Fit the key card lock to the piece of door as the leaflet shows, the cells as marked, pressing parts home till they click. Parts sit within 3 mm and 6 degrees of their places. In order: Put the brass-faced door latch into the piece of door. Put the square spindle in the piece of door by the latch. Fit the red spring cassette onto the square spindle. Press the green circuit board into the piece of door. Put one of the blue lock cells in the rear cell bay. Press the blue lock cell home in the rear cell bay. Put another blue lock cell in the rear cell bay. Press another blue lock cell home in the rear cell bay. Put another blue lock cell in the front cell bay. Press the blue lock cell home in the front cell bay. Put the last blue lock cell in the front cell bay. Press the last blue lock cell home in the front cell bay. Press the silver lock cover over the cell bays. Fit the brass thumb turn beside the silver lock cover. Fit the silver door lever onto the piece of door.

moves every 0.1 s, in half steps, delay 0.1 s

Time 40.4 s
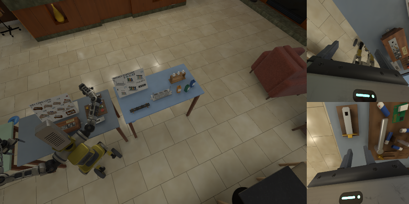C561 R293892488501600499546499411034e340829435 L188831312500600500544500590110e213798248

R500542532503516501500
R496522512501506502500
R497506503501502502497
R498500501500500500497
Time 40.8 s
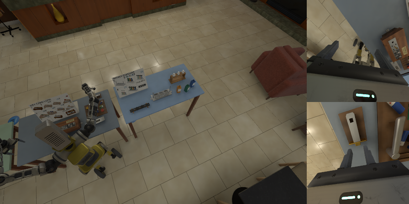C561 R293898492500600500538500408031e336832435 L188831312500600500544500590110e213798248

hold
hold
hold
R499524496503498501500
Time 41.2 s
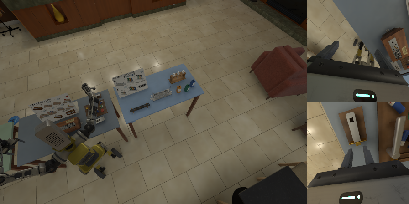C561 R293898492500600500538499408031e335833435 L188831312500600500544500590110e213798248

R501548496503496501500
R504550499
R504536501
R503518501
